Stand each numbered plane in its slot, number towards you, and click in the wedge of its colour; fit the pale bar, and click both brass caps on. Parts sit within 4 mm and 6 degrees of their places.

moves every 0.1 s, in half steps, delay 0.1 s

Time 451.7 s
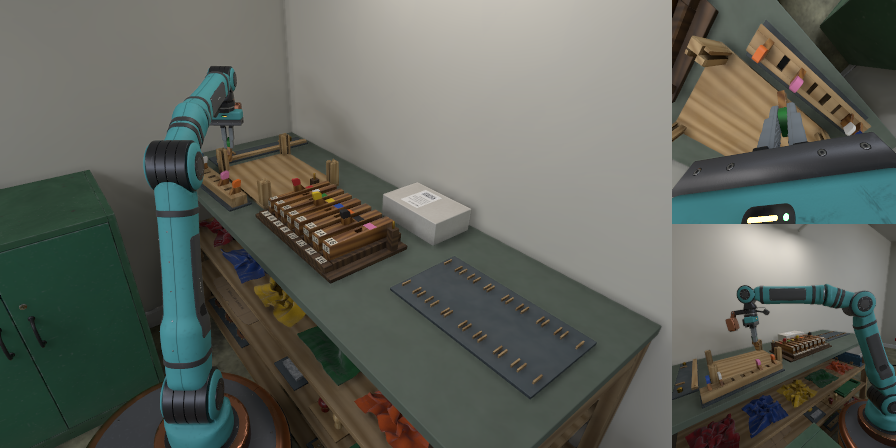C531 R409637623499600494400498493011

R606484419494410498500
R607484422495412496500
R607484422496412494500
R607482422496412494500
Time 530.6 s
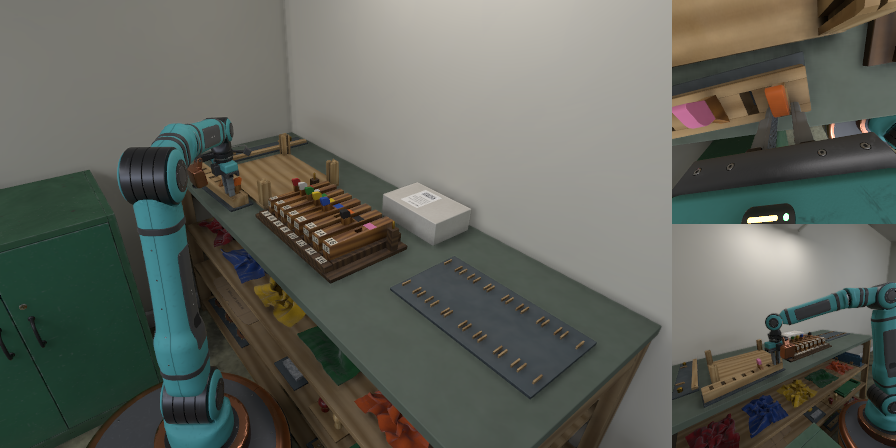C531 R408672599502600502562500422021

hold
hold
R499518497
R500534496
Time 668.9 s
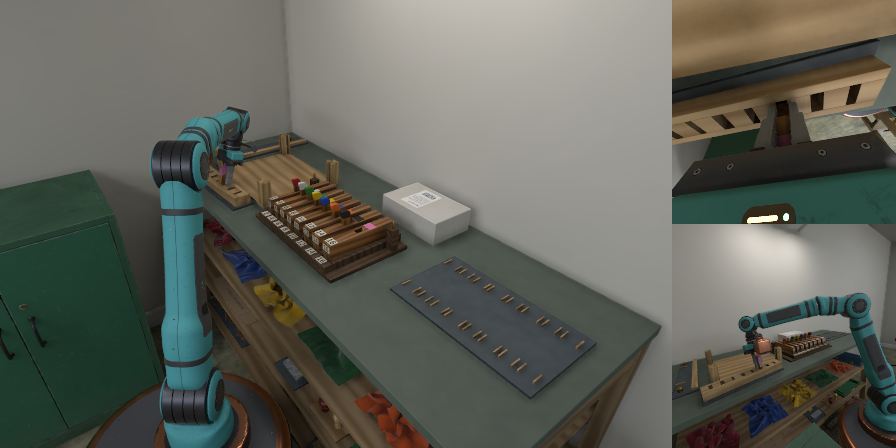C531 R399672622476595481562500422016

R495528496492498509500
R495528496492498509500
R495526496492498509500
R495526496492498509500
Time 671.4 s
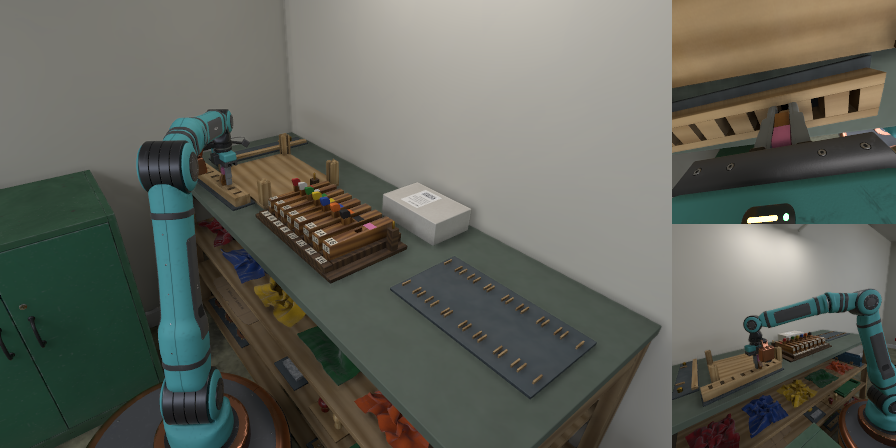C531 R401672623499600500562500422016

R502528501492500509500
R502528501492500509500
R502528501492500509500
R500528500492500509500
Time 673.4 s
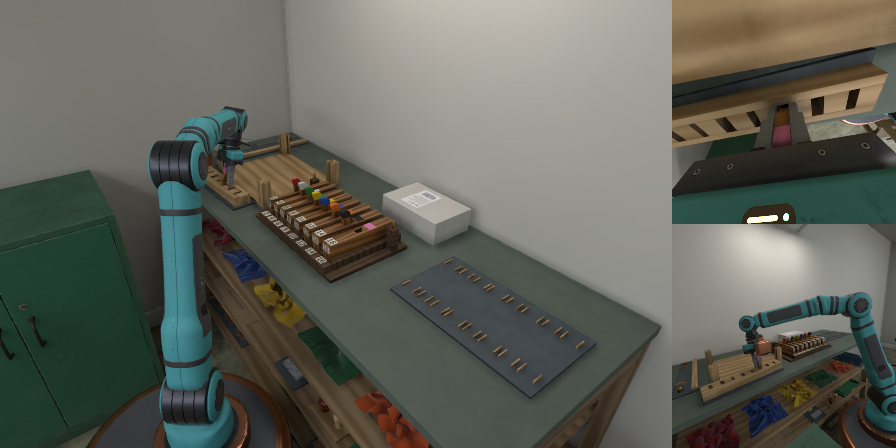C531 R401672623481597485562500422016

R498526499492500509500
R498526499492500509500
R499526497492500509500
hold
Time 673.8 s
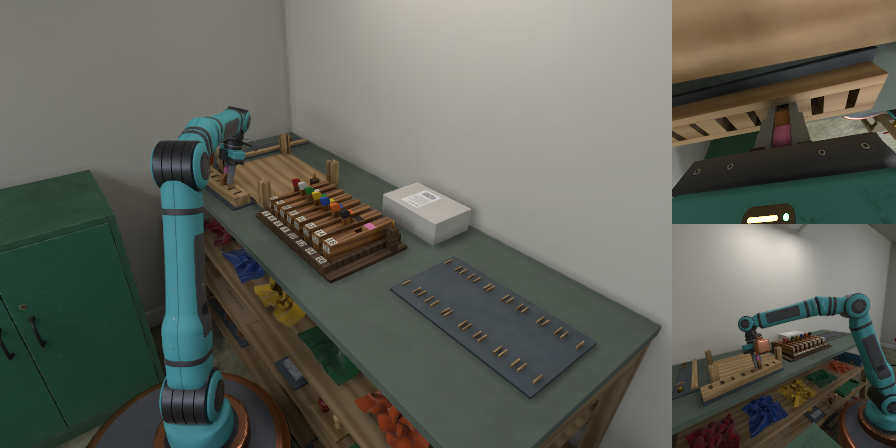C531 R401672623477596482562500422016

hold
hold
R500508500499500502510
R502490501499500502506
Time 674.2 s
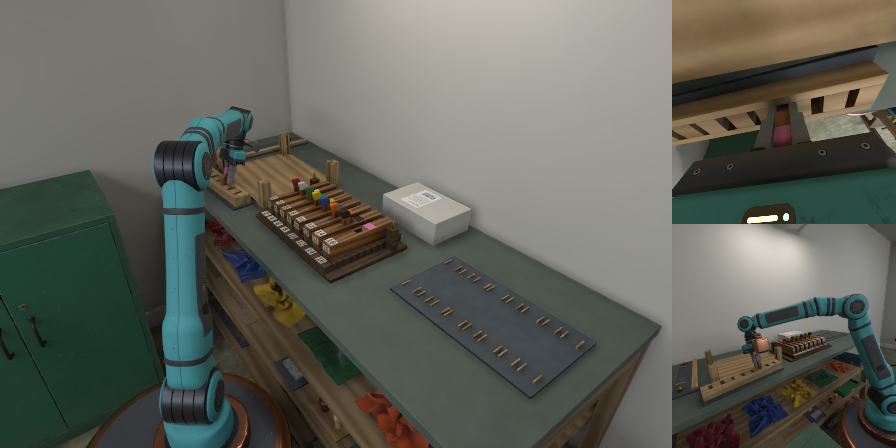C531 R401671623474595480562500422016

R502488501
R499488497501500498500
R491492490508500491500
R483498484517500481500
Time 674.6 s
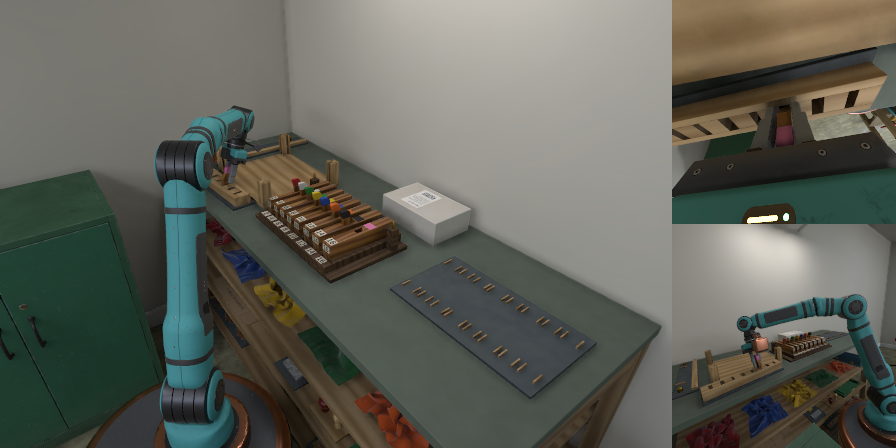C531 R401671624474594479562500422022

R480502481523500473500
R478502480523500471500
R478500480523500471500
R479500482523500473500
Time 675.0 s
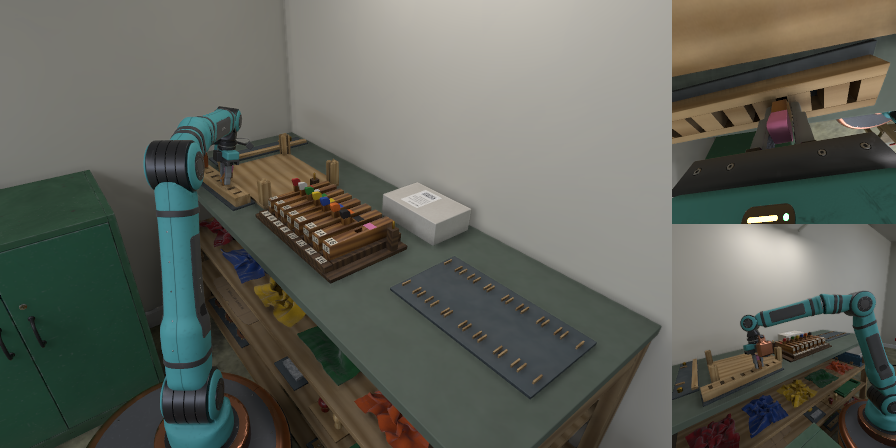C531 R399671621485598488562500422022

R486498487517500481500
R492496492
hold
hold
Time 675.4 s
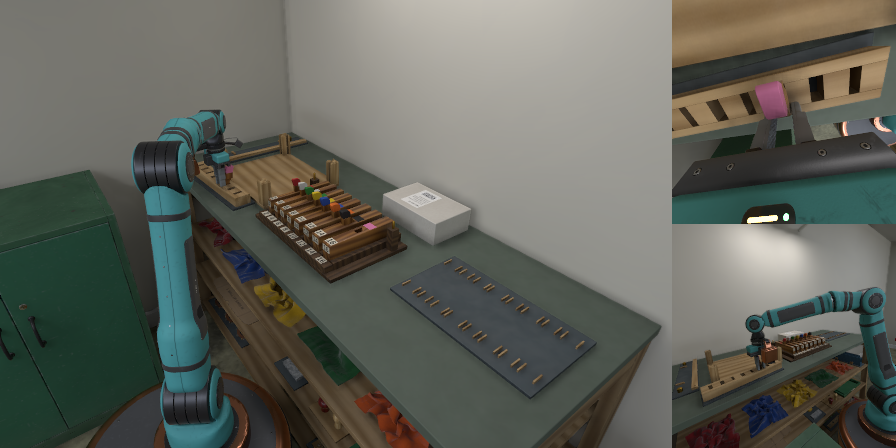C531 R395671619500600500562500422022

hold
R511482505496500505500
R522466514492500509500
R534454523489500515500
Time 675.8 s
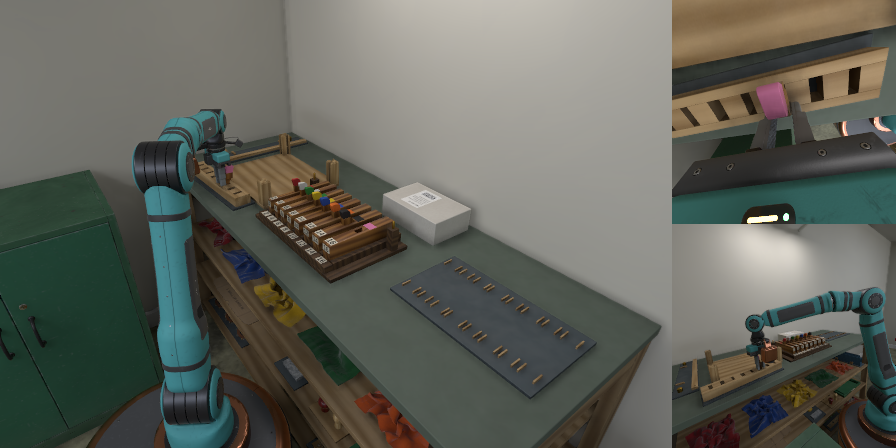C531 R396671619499600500562500422022

R532454522488500517500
R522466514
hold
hold
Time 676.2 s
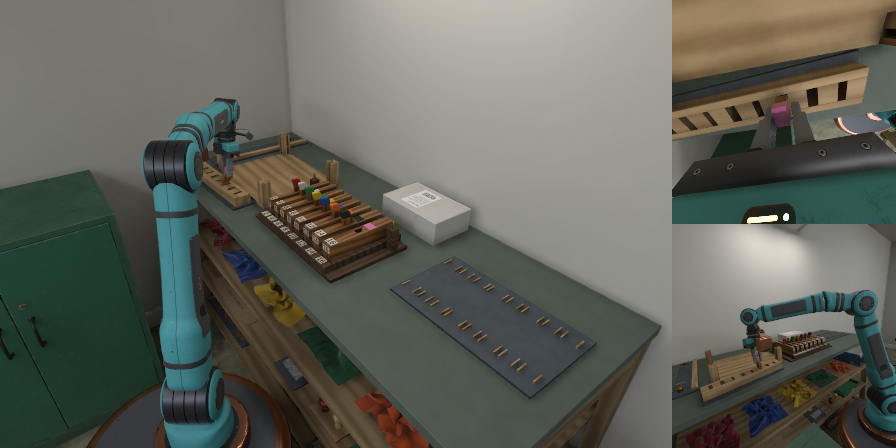C531 R401664623490599493562501422022

R499496497500500500500
R499496497500500500478
hold
hold
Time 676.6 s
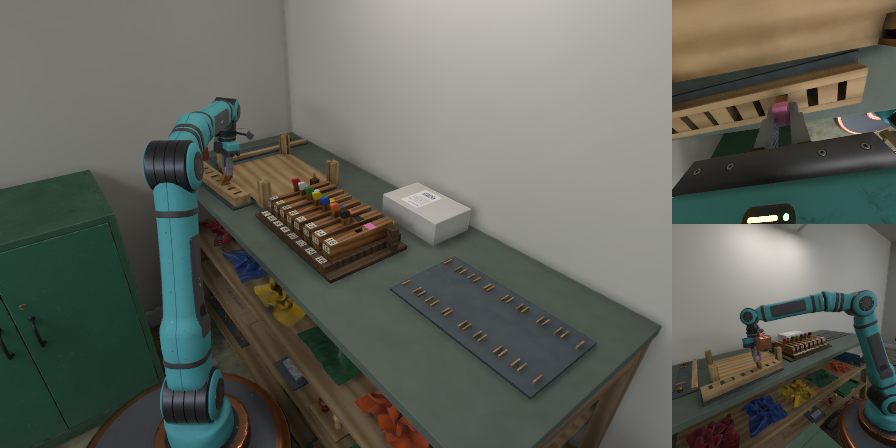C531 R401663623490599493562501422016

hold
R499492497
R499484497
R498480499493500495500
R495480502482500486500
R493486506477500482500
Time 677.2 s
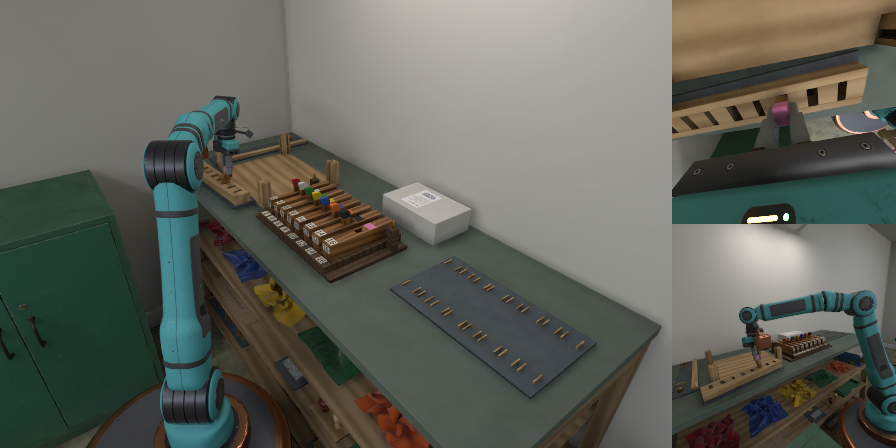C531 R401662623492599491562498422016

hold
R499496497496500498500
R504496491514500513500
R508494486527500523500
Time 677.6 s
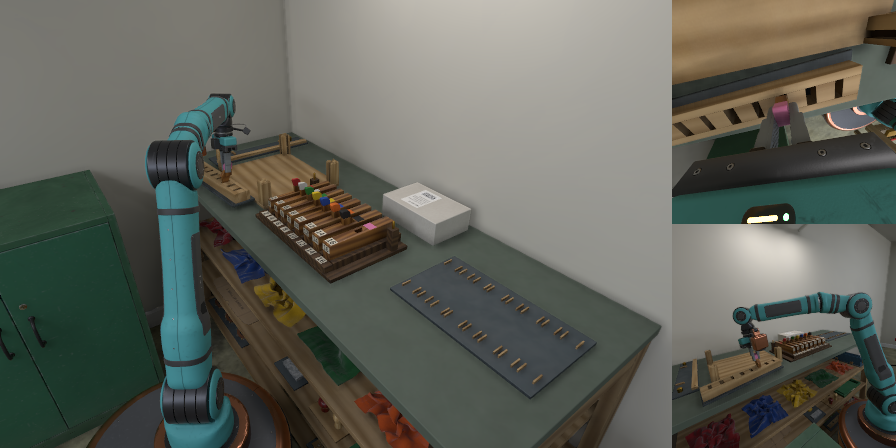C531 R401661624497599484562490422016

R509492484534500528500
R505490487531500524500
R504488491520500515500
R498490499504500502500
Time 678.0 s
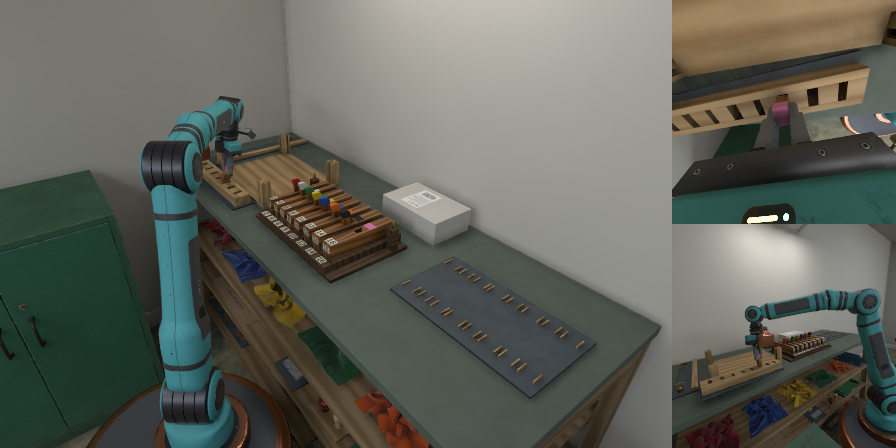C531 R402661622483599501562511422016

R496492505485500489500
R492492509474500480500
R489494511469500476500
R490494509474502478500
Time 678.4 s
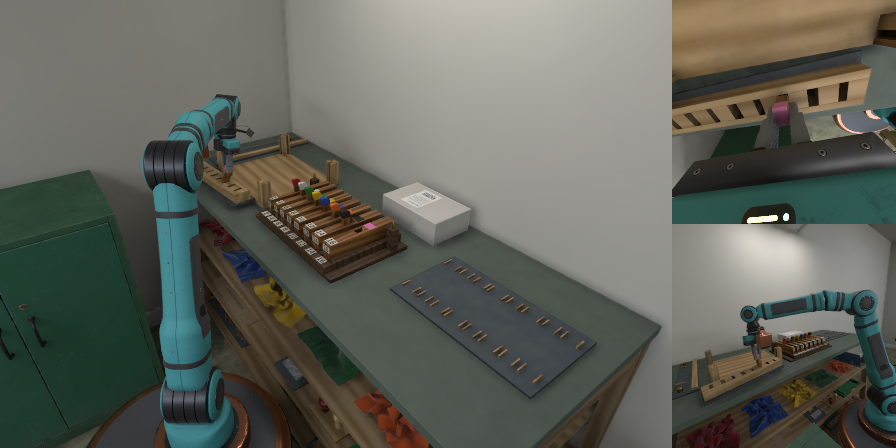C531 R401661623491599492563499422016

hold
R499498497496500498500
R504496491514500513500
R508494486527500523500
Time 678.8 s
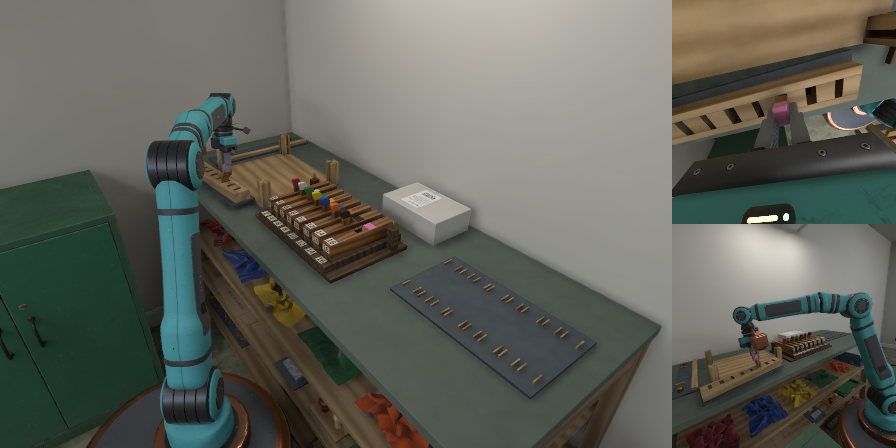C531 R401661624496599485562490422016

R509492484534500528500
R508490486531500524500
R506492492520500515500
R499492497502500501500
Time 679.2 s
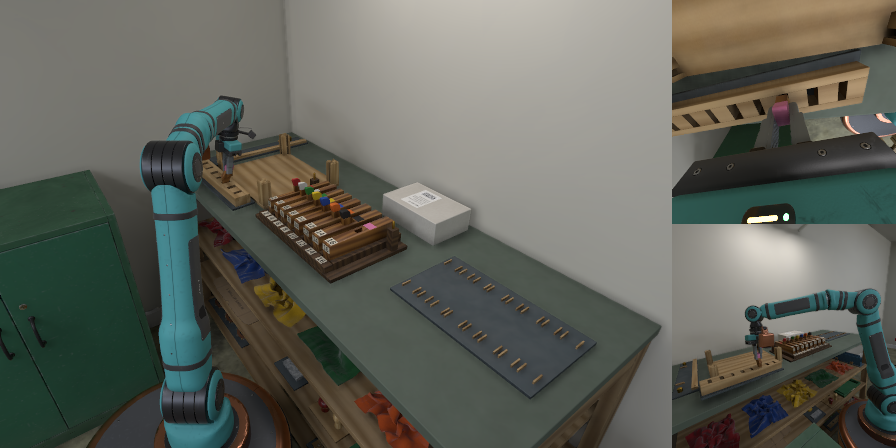C531 R402661622483599502562512422016

R493494506485500489500
R490494509474500480500
R489494511469500476500
R491494507474500478500
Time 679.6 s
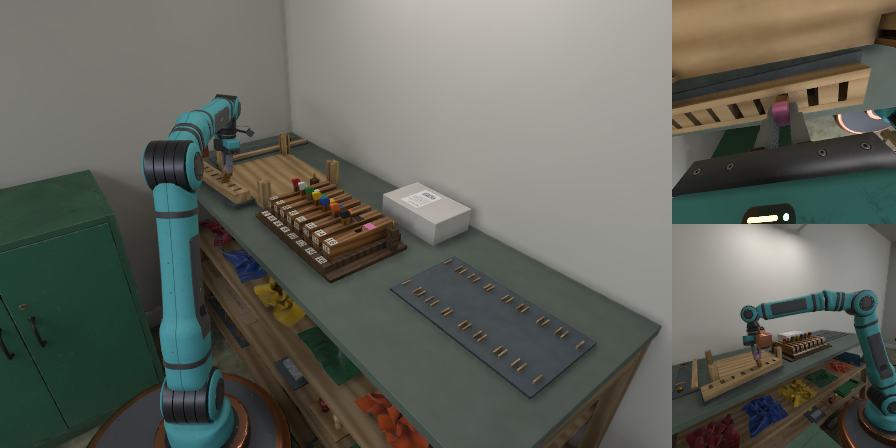C531 R401661623490599492562500422016

R495494502
R499496497496500498500
R504496491514500513500
R508496486527500523500
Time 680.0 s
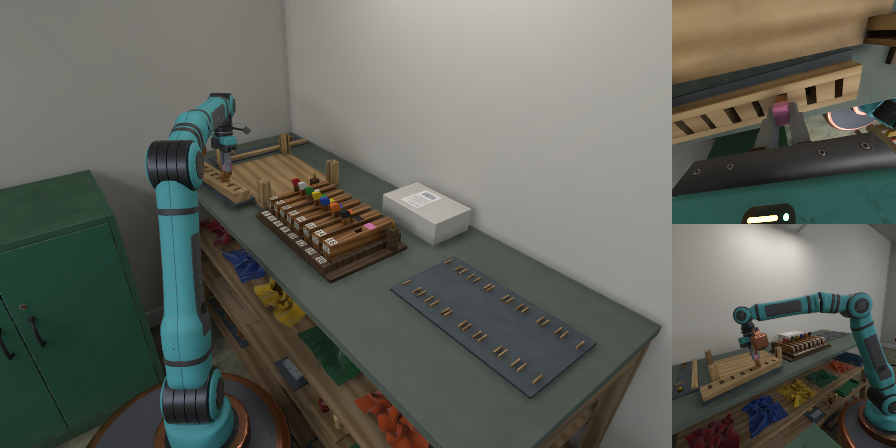C531 R401661624496599485562490422016

R509492484534500528500
R506490485531500524500
R504490491520500515500
R499494497504500502500
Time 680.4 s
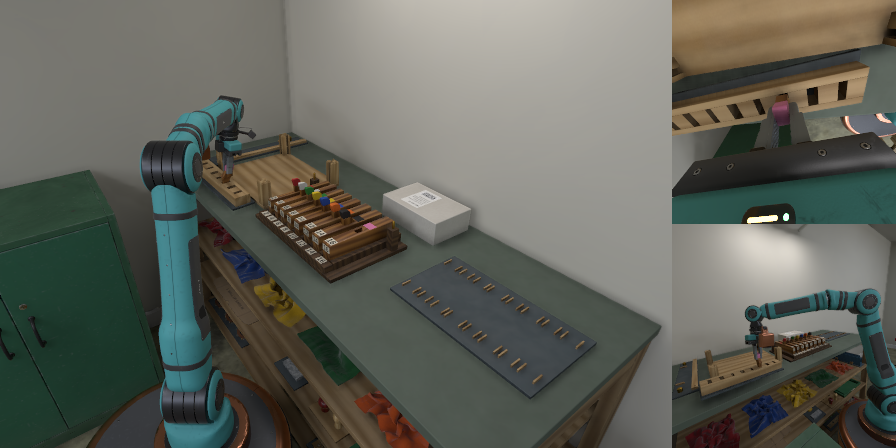C531 R402661622483598502562512422016

R496496505485500489500
R492494509474500480500
R489494511467500475500
R490492509474502478500
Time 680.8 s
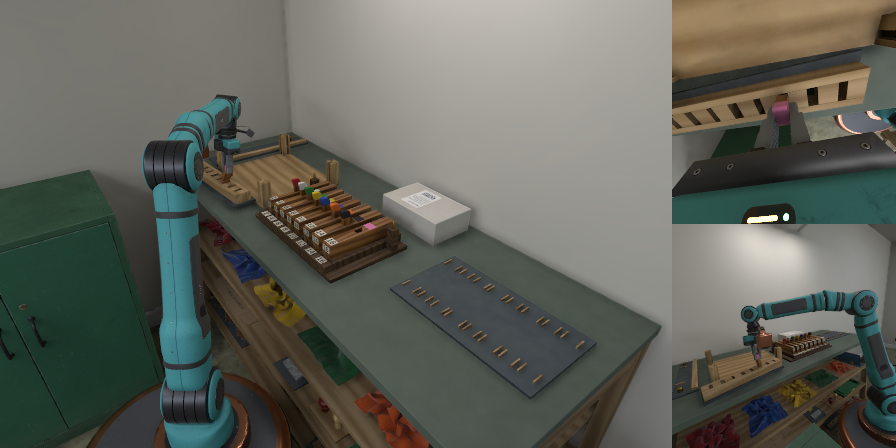C531 R401661623490599492563500422016

R495494502482502486500
R499496497498500499500
R504496491514500513500
R508494486528500521500
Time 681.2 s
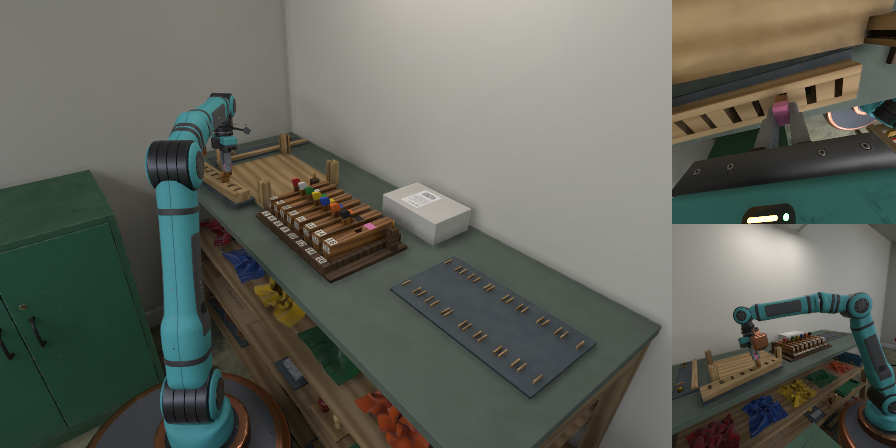C531 R401661624496599485562491422016

R509492484534500528500
R506490485531500524500
R504492491519500517500
R499494497504500502500
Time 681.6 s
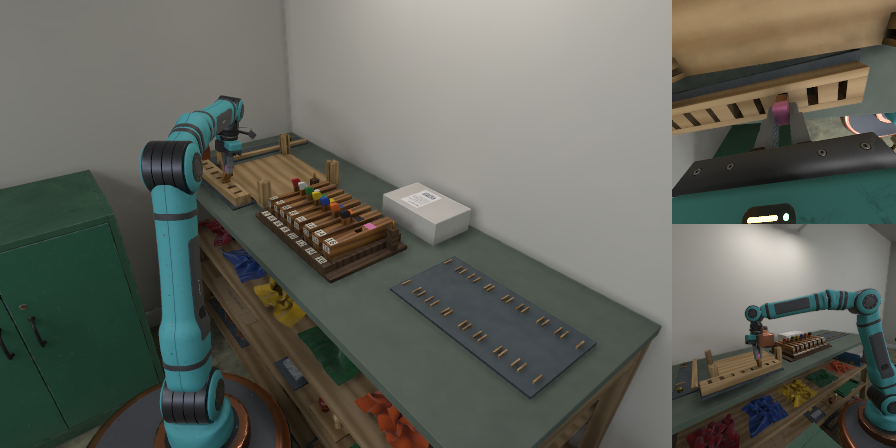C531 R402660622483598502562512422016

R496496505485500489500
R493492506480500485500
R493492506487500490500
R496492500
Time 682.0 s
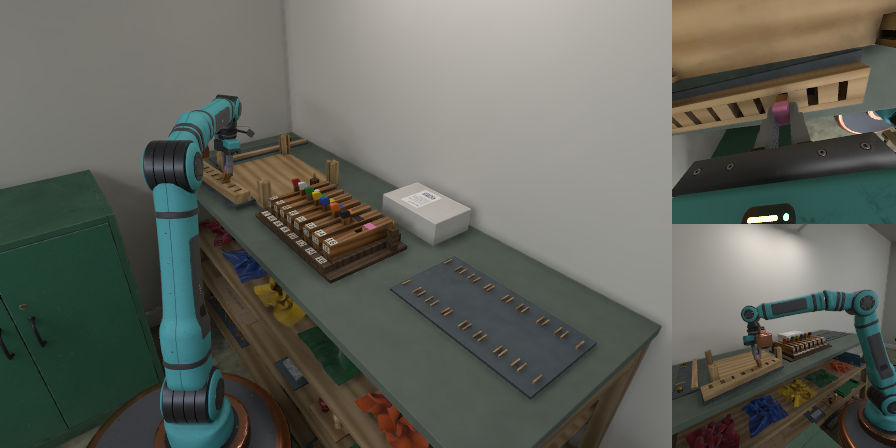C531 R402661623489599494562502422016

hold
R500494496500500500500
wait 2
R499492497
R498490499496500498500
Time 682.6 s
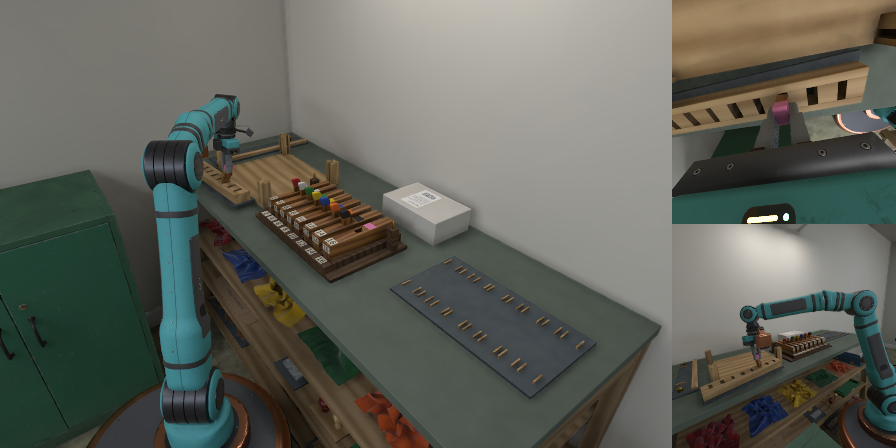C531 R401661623490599493562501422016

R495490502485500489500
R492492508474500480500
R492496508476500481500
R495498502487500490500
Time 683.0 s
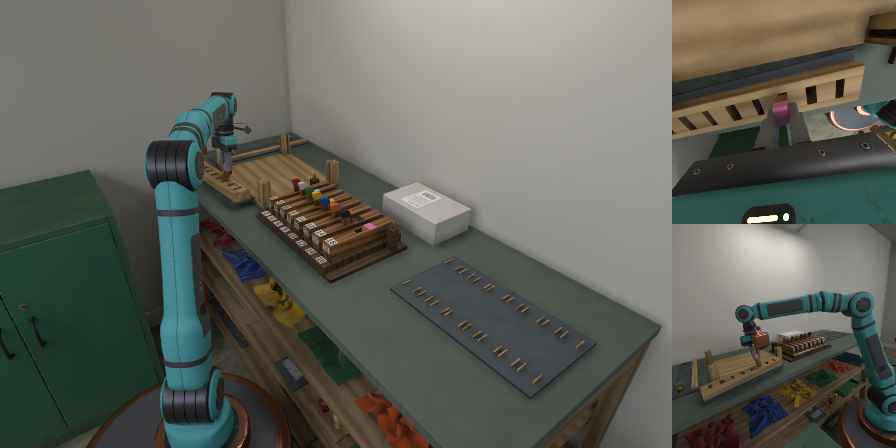C531 R401659624496599485562490422016

R501496492508500506500
R509496484524500519500
R512494481538500529500
R512492483541500532500
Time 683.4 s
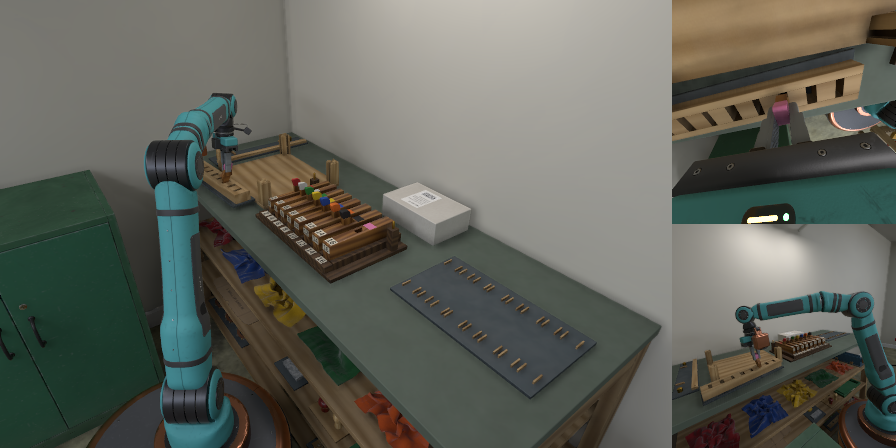C531 R401660623493599490562496422016

R507490488531500524500
R502492494513500510500
R494496504492500494500
R490494509476500481500
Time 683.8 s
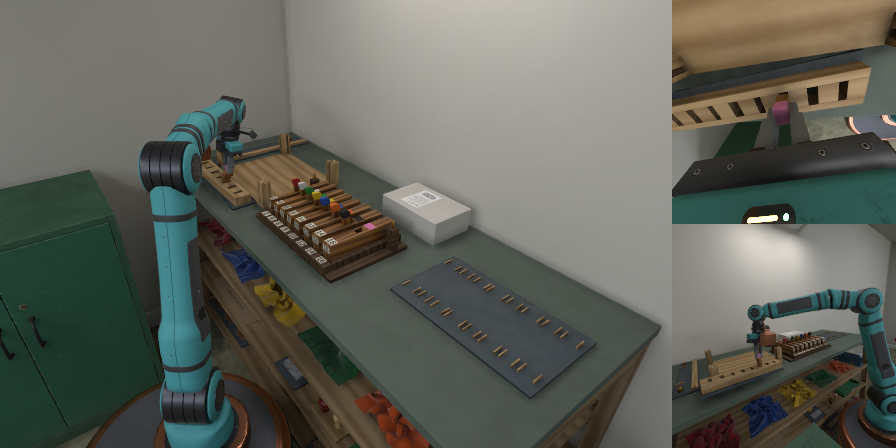C531 R402660622481598504562515423016

R488494512464500472500
R488494512464500472500
R491496507474500480500
R495496502487500490500
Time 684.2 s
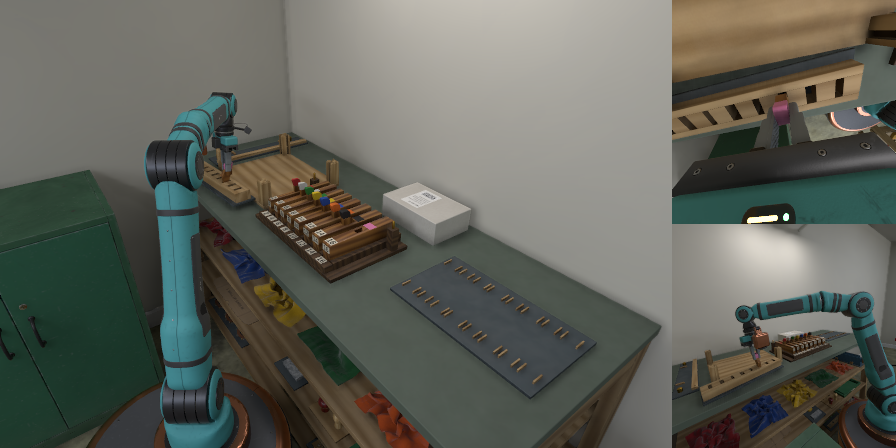C531 R401660624496599485562491422016

R501496492508500506500
R508496486524500519500
R512494481538500529500
R512490481541500532500
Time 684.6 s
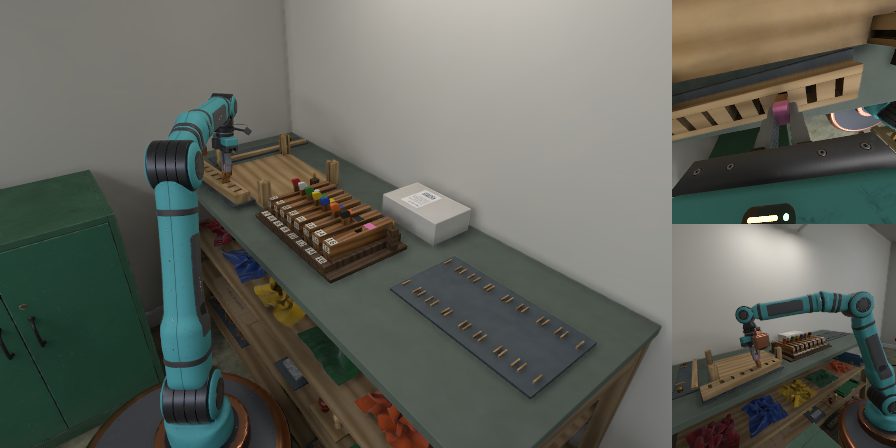C531 R401661624492599490562497422016

R508490486529500523500
R502492494
R494496504492500494500
R490494509476500481500
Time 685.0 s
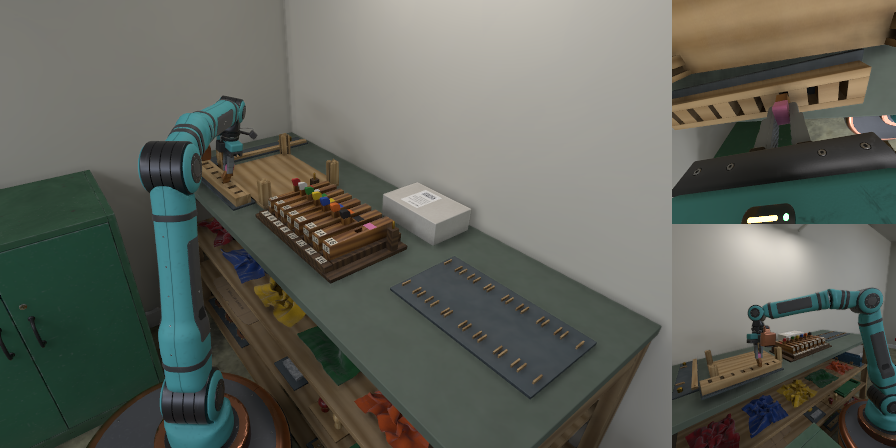C531 R402660622481598504562515423016

R486494512464500472500
R487494514464500472500
R492494508473500477500
R496496500487500490500
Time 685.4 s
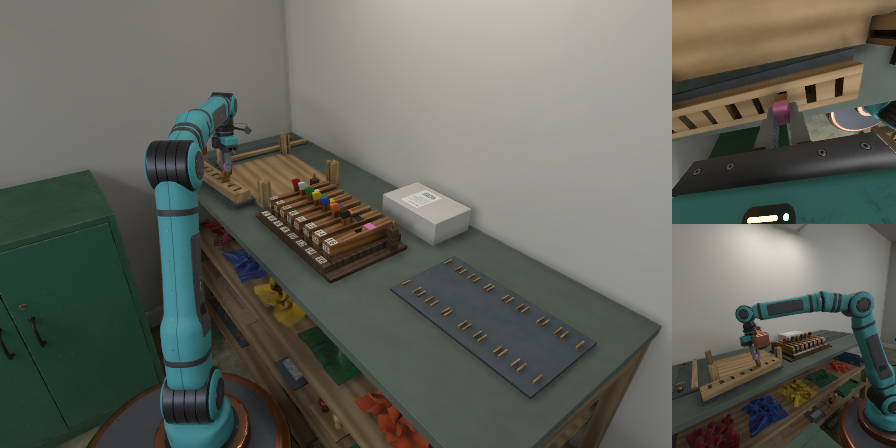C531 R401660624496599485562491422016

R501496492508502506500
R508496486526500520500
R512492481538500529500
R512490481541500532500
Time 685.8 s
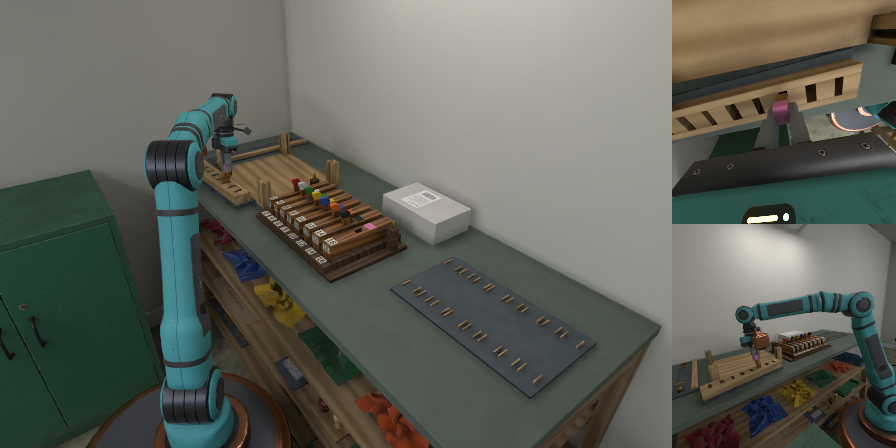C531 R401661624492599490562497422016

R508490486529500523500
R502494494514500513500
R496494505493500495500
R490494509476500481500
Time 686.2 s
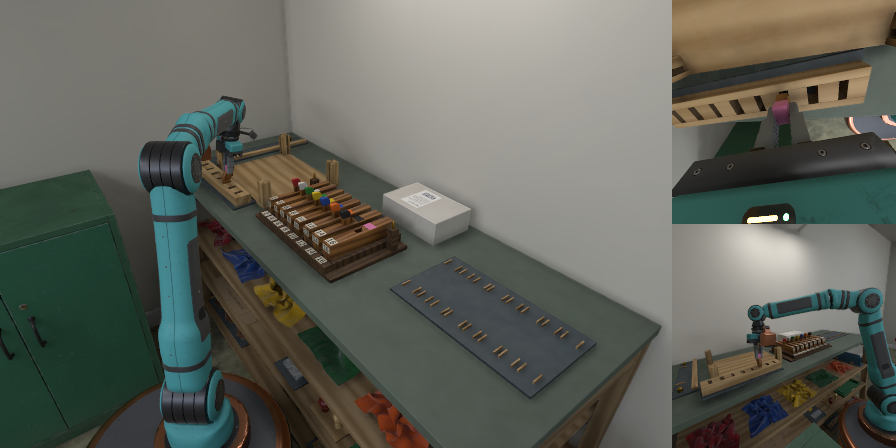C531 R402660622481598504562515423016

R486492512464500472500
R486494513462500471500
R492496508472500479500
R497498503487500490500
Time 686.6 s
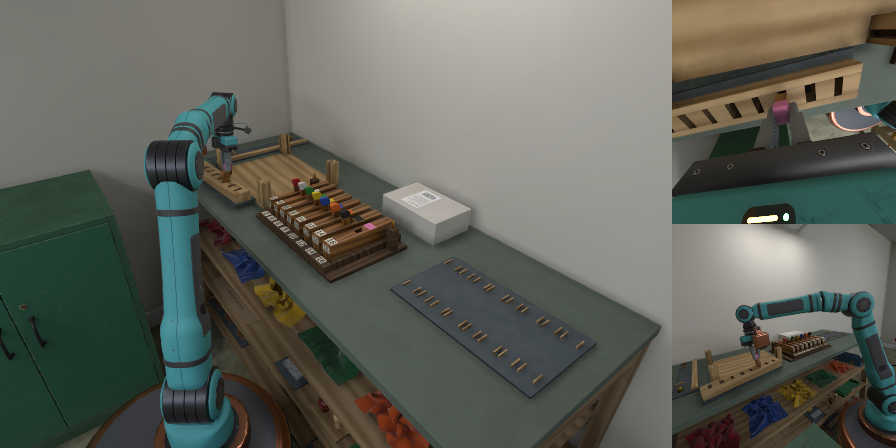C531 R401660624496599485562491422016

R503496493508500506500
R508496486526500520500
R512496481538500529500
R512496481541500532500
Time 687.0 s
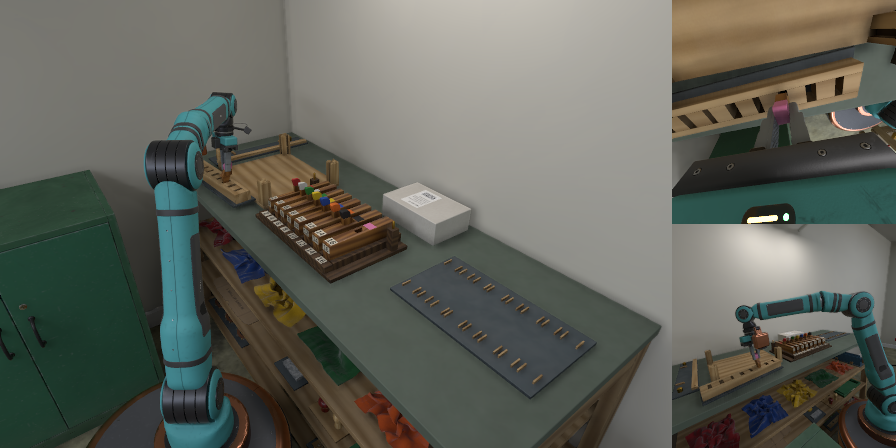C531 R401660624492599490562498422016

R510496487529500523500
R503494493515500511500
R497496501492500494500
R491494507477500482500
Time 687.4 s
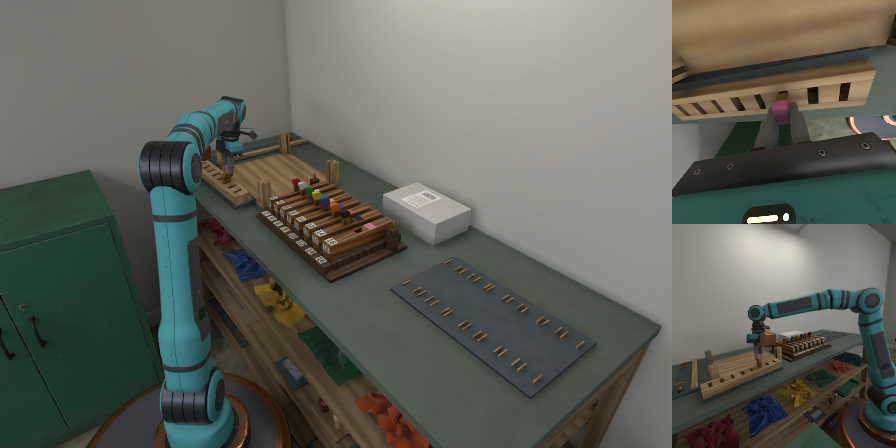C531 R402660622481598504561516423016

R491494507477500482500
R494494504
hold
hold
